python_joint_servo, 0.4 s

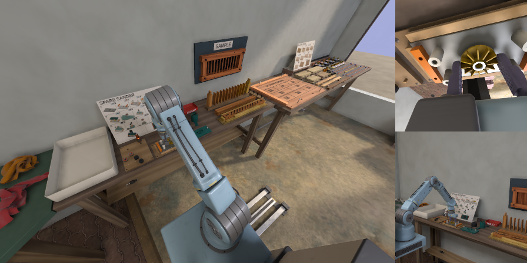R joints -8 48 -11 95 1 44 -21, 611 9 26, 0 0 -100, 1 -100 0, 53. Torso joints 526. Base. Camera 9 141 685, 61 -38 -70, -53 -85 0
arm.servo_j([-0.144, 0.836, -0.193, 1.662, 0.024, 0.776, -0.374])
arm.gripper.move(0.053)
torso.move(0.526)
base.move(0.000, 0.000, 0.000)

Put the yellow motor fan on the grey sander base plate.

arm.servo_j([-0.136, 0.832, -0.183, 1.669, 0.034, 0.767, -0.380])
arm.gripper.move(0.063)
